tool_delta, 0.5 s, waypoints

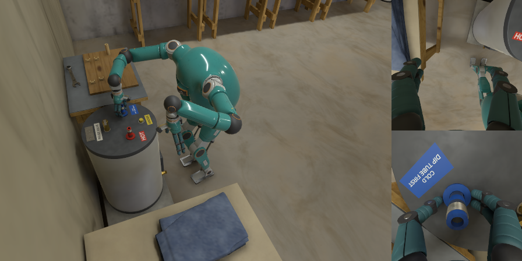R -427 1182 1269, 5 100 -3, -24 -2 -97, 54, tips 0 -37 146, 12 34 146, -12 35 147. L -73 974 850, 0 100 1, -50 -1 87, 126, tips 0 75 145, 12 -74 147, -12 -74 147. Base. Camera 2001, 2 73 69, 100 -3 0

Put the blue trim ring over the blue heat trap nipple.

R500500494500500500510t500496500i500505500m500504500 L500500500
